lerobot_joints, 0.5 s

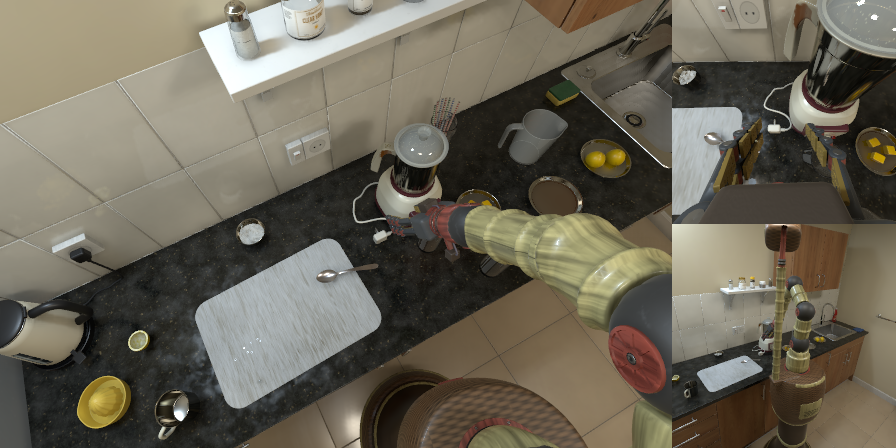R joints 5 -7 53 102 92 12 -111, 597 6 214, 54 16 -83, 29 -96 0, 70. Torso joints 406. Base. Camera 226 237 1062, 42 -5 -90, -23 -97 -5
{"j1.pos": 5.5, "j2.pos": -7.0, "j3.pos": 53.2, "j4.pos": 102.0, "j5.pos": 92.5, "j6.pos": 12.4, "j7.pos": -110.9, "grip.pos": 53, "t1.pos": 406.2, "forward.pos": 0.0, "left.pos": 0.0, "turn_left.pos": 0.0}

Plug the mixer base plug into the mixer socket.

{"j1.pos": -1.6, "j2.pos": -0.5, "j3.pos": 45.1, "j4.pos": 105.6, "j5.pos": 91.3, "j6.pos": 5.8, "j7.pos": -101.0, "grip.pos": 41, "t1.pos": 406.2, "forward.pos": -0.2, "left.pos": -0.1, "turn_left.pos": 0.0}
